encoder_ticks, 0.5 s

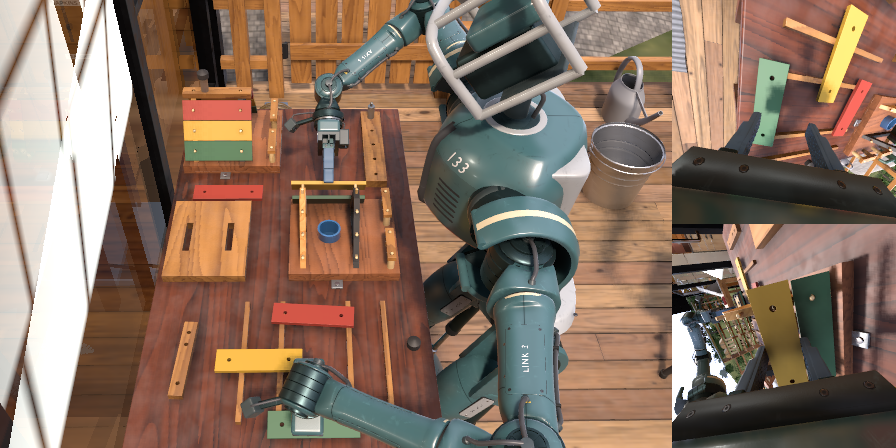R joints 69 85 -94 120 -40 48 1, 326 -203 106, -1 85 -53, 1 -53 -85, 45. L joints 95 85 -108 116 -73 67 24, 357 317 86, -1 -40 -92, -1 -92 40, 62. Torso joints 387. Base. Camera 338 874 1098, -2 -69 -72, -100 1 2
2839,3013,978,3414,1589,2597,2057,45,3126,3012,821,3362,1215,2811,2318,62,387,0,0,2048

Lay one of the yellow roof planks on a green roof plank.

2829,2994,973,3418,1578,2572,2064,35,3126,3012,821,3362,1215,2811,2318,62,387,0,0,2048
